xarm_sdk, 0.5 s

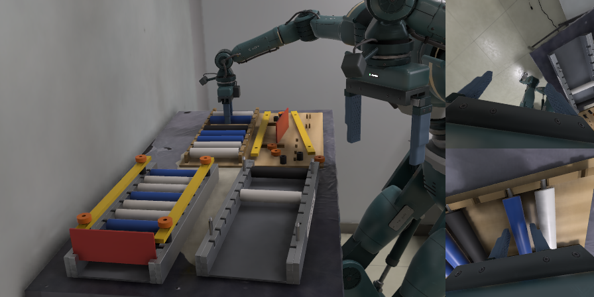R 383 -630 36, -1 0 -100, -34 -94 1, 42. L 355 458 309, -1 0 -100, 35 -93 0, 110. Base. Camera 708 1145 590, -15 -93 -35, -98 19 -6
right.set_servo_cartesian([383.5, -629.9, 36.3, 179.7, 0.6, -20.2])
right.set_gripper_position(321)
left.set_servo_cartesian([355.0, 458.4, 309.4, -179.9, 0.3, 20.8])
left.set_gripper_position(850)
base.move(0.0, 0.0, 0.0)

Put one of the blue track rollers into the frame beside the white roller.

right.set_servo_cartesian([383.5, -630.2, 31.8, 179.7, 0.5, -20.1])
right.set_gripper_position(182)
left.set_servo_cartesian([355.0, 458.5, 309.4, -179.9, 0.3, 20.8])
base.move(-0.2, 0.1, 0.0)
